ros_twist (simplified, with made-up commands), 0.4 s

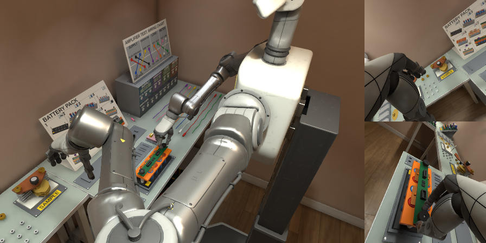R 461 -101 98, 0 0 -100, 29 96 0, 13, tips 15 30 134, 17 69 135, 7 48 68, -11 46 60. L 464 401 424, 0 0 -100, -100 0 0, 104, tips 9 10 133, 25 -112 135, 7 -113 135, -11 -113 131. Base. Camera -19 739 1013, 33 -71 -62, -89 -46 5

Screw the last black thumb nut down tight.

right_twist: {linear: {x: 0.001, y: -0.002, z: 0.001}, angular: {x: 0.00, y: -0.01, z: 0.25}}
right_gripper: {position: 0.023}
right_thumb: {thumb_x: -0.003, thumb_y: -0.020, thumb_z: 0.004}
right_index: {index_x: -0.003, index_y: 0.025, index_z: 0.002}
right_middle: {middle_x: 0.000, middle_y: -0.004, middle_z: 0.020}
right_ring: {ring_x: 0.000, ring_y: -0.006, ring_z: 0.017}
left_twist: {linear: {x: 0.001, y: 0.000, z: -0.001}, angular: {x: 0.00, y: 0.00, z: 0.00}}
left_gripper: {position: 0.104}
left_thumb: {thumb_x: 0.000, thumb_y: 0.000, thumb_z: 0.000}
left_index: {index_x: 0.000, index_y: 0.000, index_z: 0.000}
left_middle: {middle_x: 0.000, middle_y: 0.000, middle_z: 0.000}
left_ring: {ring_x: 0.000, ring_y: 0.000, ring_z: 0.000}
cmd_vel: {linear: {x: 0.000, y: 0.000}, angular: {z: 0.000}}
